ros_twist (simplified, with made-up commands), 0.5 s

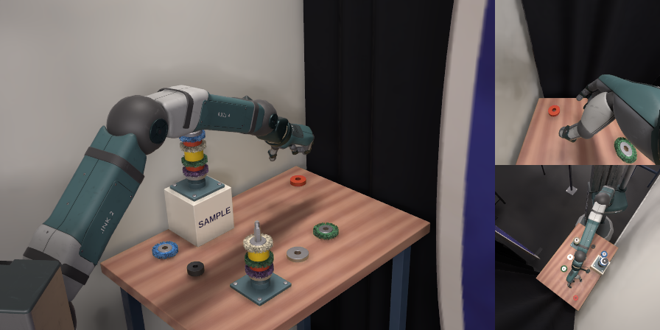R 754 -324 137, 51 24 -83, 43 -90 0, 45, tips 16 6 124, 15 87 125, 6 43 74. Base. Camera -677 -455 847, 88 14 -46, 13 -99 -6

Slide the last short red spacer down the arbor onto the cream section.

twist: {linear: {x: 0.174, y: -0.018, z: -0.129}, angular: {x: 0.05, y: -0.12, z: -0.02}}
gripper: {position: 0.045}
thumb: {thumb_x: 0.000, thumb_y: 0.000, thumb_z: 0.000}
index: {index_x: 0.000, index_y: 0.000, index_z: 0.000}
middle: {middle_x: 0.000, middle_y: 0.000, middle_z: 0.000}
cmd_vel: {linear: {x: 0.000, y: 0.000}, angular: {z: 0.000}}
